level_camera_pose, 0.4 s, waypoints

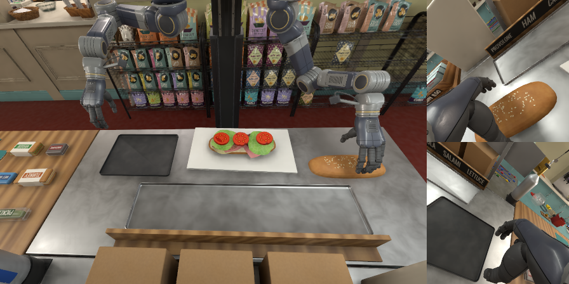R -413 462 561, 0 100 1, -14 1 -99, 71, tips 15 4 124, 24 89 125, 7 89 125, -10 40 66, -21 39 59. L 437 550 417, 0 100 0, 2 0 100, 96, tips 15 19 119, 21 -112 121, 4 -113 122, -13 -113 118, -28 -110 98. Base. Camera 617, -4 74 67, 100 5 0
R397616390500600501486501401071t500500500i500500500m500500500r500500500l500500500 L609638354500600500502500600096t500500500i500500500m500500500r500500500l500500500 B500500500

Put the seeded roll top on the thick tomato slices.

R397615390500600501486501401071r500500498 L611648354500600500505500600096i500499499
